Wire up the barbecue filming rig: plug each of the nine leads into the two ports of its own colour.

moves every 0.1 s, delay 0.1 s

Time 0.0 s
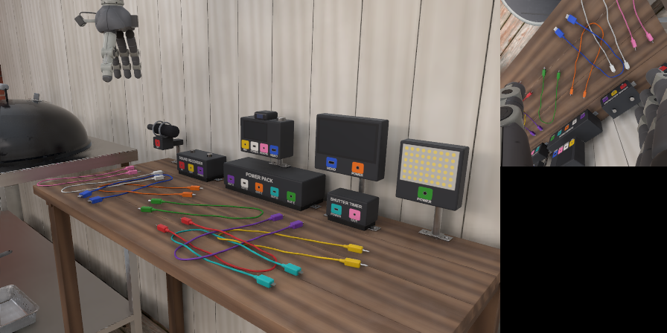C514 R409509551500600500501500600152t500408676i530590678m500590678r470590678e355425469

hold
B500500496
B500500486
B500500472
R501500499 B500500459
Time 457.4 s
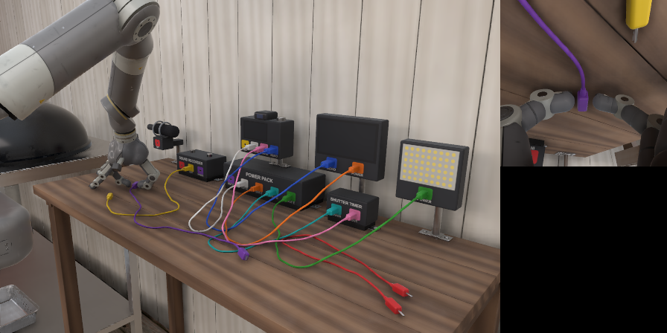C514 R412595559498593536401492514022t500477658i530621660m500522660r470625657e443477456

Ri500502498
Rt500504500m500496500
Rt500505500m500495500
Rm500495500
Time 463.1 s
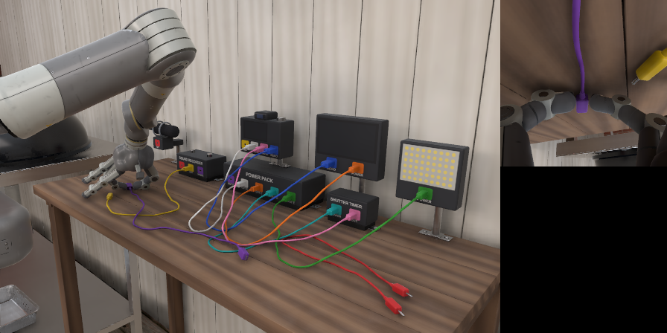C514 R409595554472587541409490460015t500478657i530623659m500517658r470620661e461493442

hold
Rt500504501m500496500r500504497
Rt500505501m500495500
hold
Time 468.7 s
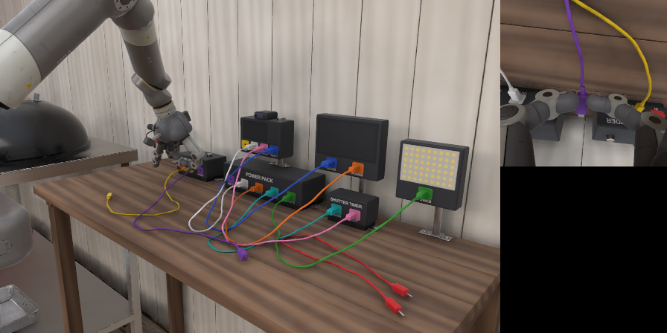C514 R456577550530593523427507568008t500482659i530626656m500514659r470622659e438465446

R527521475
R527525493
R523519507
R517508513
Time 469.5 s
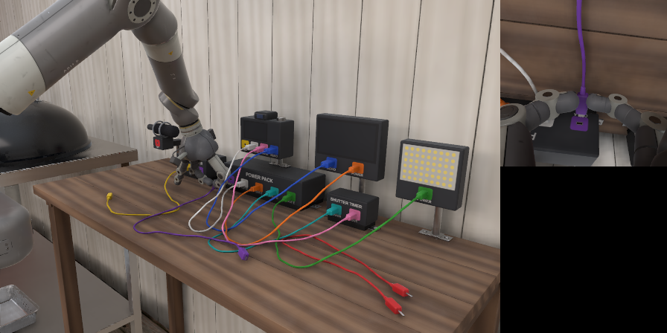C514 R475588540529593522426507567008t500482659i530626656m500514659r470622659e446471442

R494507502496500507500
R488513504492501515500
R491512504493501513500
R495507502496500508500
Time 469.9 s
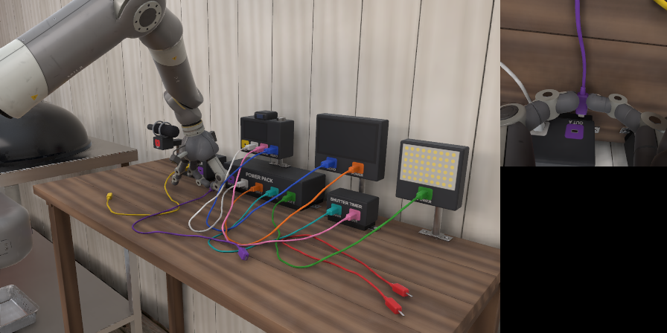C514 R472591541519597516426503568008t500482659i530626656m500514659r470622659e450476444

hold
R499502500
hold
hold
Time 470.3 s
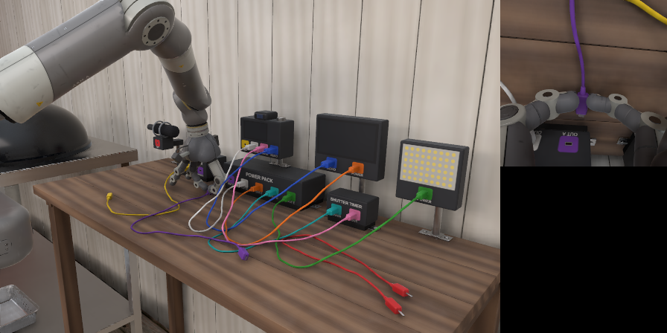C514 R470593542512598513426500568008t500482658i530626656m500514659r470622659e451480445

Rt500507496m500491495r500502498
Rt500500501m500499500r500501500
Rt500498500m500501500
Rt500497500m500503500r500501499
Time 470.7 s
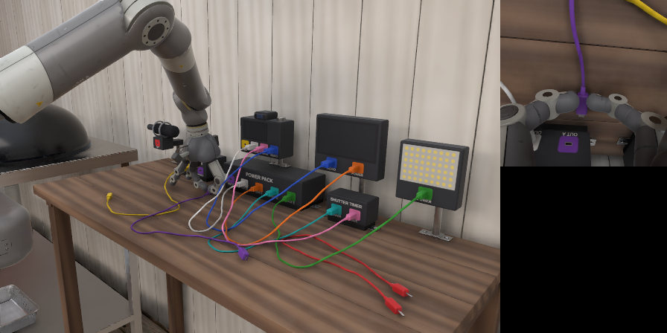C514 R470593542512598513426500568008t500482658i530626656m500514660r470622660e451480445

Rt500495500m500504500r500499501
Rm500505500
R500499500i500499501r500501499
Rr500503498
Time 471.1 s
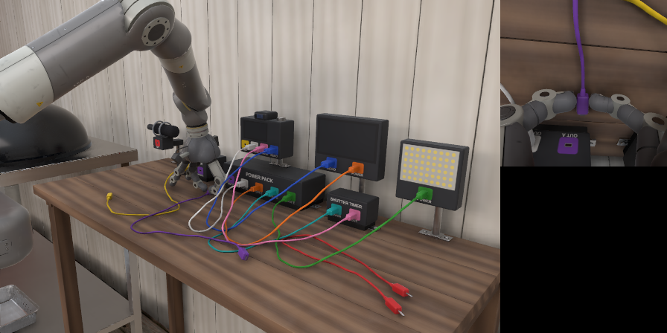C514 R470593542512598513426500568016t500478659i530626656m500517660r470622660e452480446

Rt500500499
hold
R500501499504500498500
R500502499511500496500r500501499e503492483
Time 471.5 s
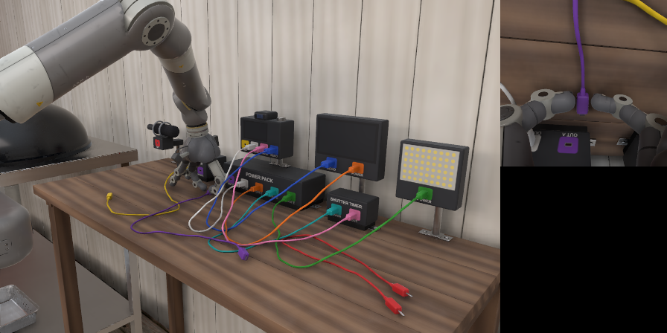C514 R470593542512598514426500568019t500477658i530625656m500519660r470623658e451480445

R499503498513501495500
R499503498511501496500
R498502500508500498500r500502498
hold
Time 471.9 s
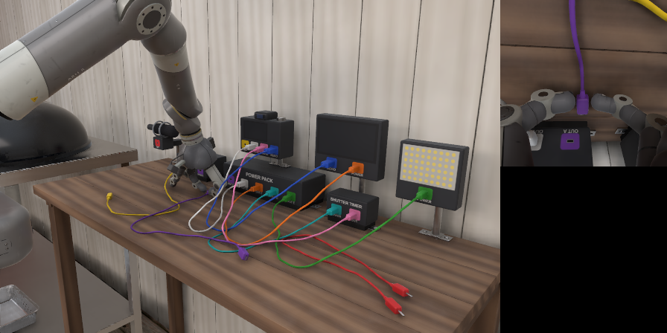C514 R470594542519594530427493568019t500478658i530625656m500519660r470623659e451476439

R501500499
Rr500503497
hold
R500500500503499497500
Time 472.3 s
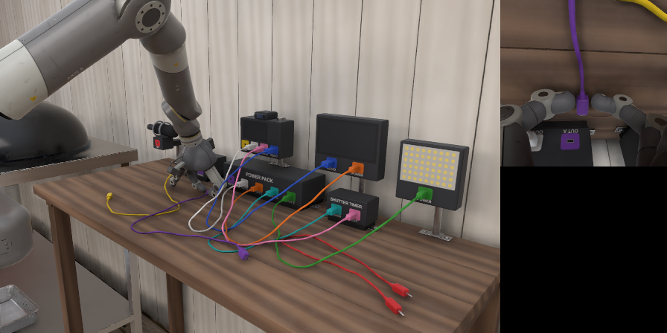C514 R470595542519593531427492568019t500478658i530625656m500519660r470623659e451475438

R500502499508498493500
R498501499509498494500
hold
hold
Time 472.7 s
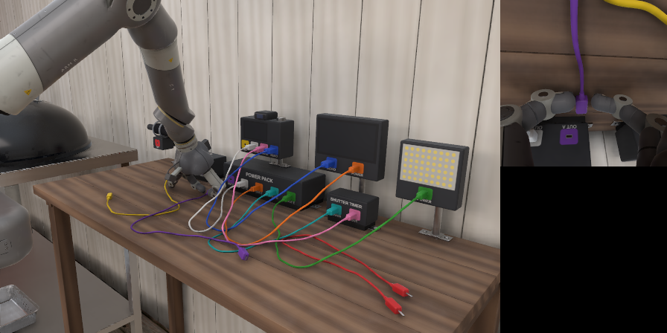C514 R470595541524588540425491565018t500478657i530625656m500519660r470622659e448471438

Rt500500501
hold
Rt500504501m500496501r500502498
Rt500504501
Rt500504500m500495500
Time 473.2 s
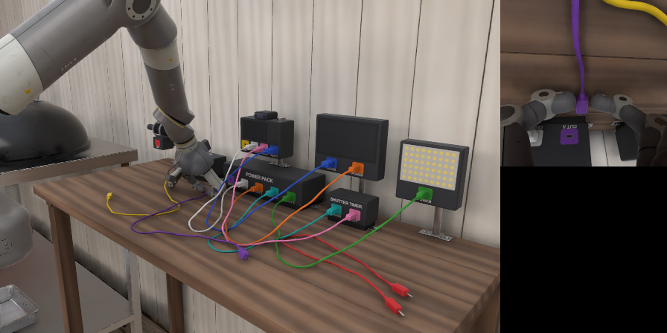C514 R470595541524588540425491565017t500479657i530625656m500519660r470622659e448471438

Rt500504500m500495499
Rt500503498i500499501m500492496r500502498
Rt500513492i500496504m500477485r500499500
Rt500521485i500492507m500465473r500496503
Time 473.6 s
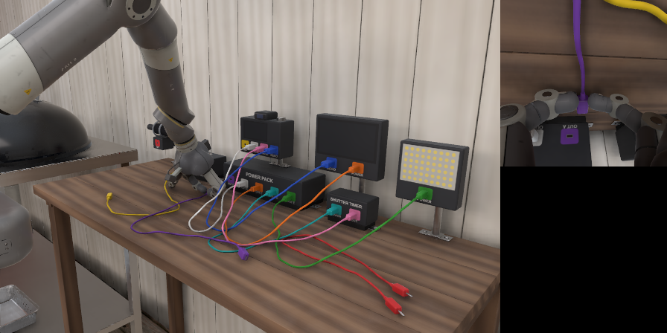C514 R470595541524588540425491565010t500482658i530625657m500515660r470621661e448471438

Rt500519487i500491507m500470477r500493505
R500498500i500492507r500494504
R500494500t500522484i500492506m500467474r500497502
R501486500t500524481i500492506m500465470r500499500
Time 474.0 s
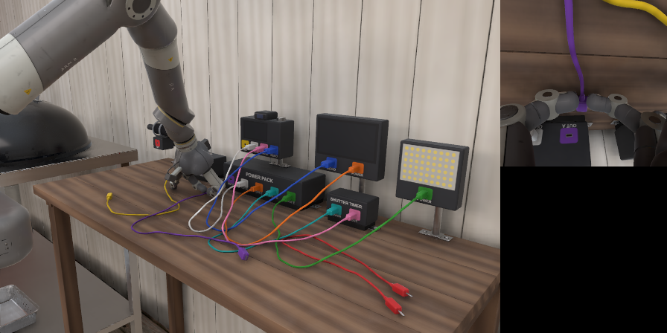C514 R470594542524588541425491565008t500482658i530617664m500514659r470607671e448471437

R500478500t500523482i500492505m500466473
R500480500t500520485i500492505m500470478r500501500
R500490500t500517487i500492505m500474482r500499500
Rt500514489i500492505m500479486r500499500
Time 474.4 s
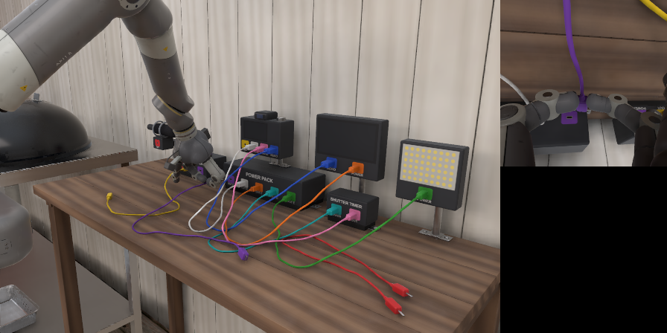C514 R470586541524588540425491565008t500482658i530607670m500514659r470604673e446467434

Rt500511492i500492505m500483490r500498501
Ri500495503r500496502
Ri500517488r500515489
Ri500520487r500520486
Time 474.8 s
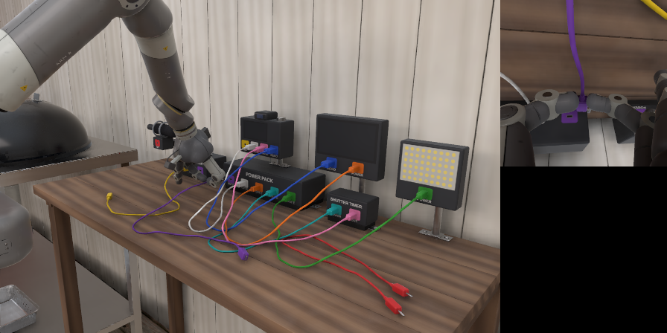C514 R470586541524588540425491565008t500482658i530599675m500514660r470601674e446467434

Ri500520486r500522484
Ri500514488r500514489
hold
hold
